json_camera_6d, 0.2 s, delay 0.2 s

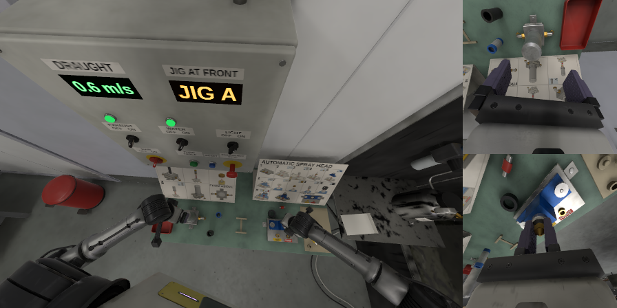R 275 348 753, 0 43 90, 76 59 -28, 17. L -239 252 649, 0 44 90, -95 -28 14, 94. Base. Camera 939, 0 -44 -90
{"right": {"position": [0.275, 0.348, 0.753], "rotation": [0.653, -0.682, 0.329, 0.757, 0.589, -0.283], "gripper": 0.017}, "left": {"position": [-0.239, 0.252, 0.649], "rotation": [-0.317, 0.854, -0.413, -0.948, -0.284, 0.141], "gripper": 0.094}, "base": [0.000, 0.000, 0.000]}

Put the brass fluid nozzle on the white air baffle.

{"right": {"position": [0.276, 0.349, 0.757], "rotation": [0.732, -0.614, 0.296, 0.682, 0.659, -0.319], "gripper": 0.008}, "left": {"position": [-0.239, 0.252, 0.649], "rotation": [-0.317, 0.854, -0.413, -0.948, -0.284, 0.141], "gripper": 0.094}, "base": [0.000, 0.000, 0.000]}
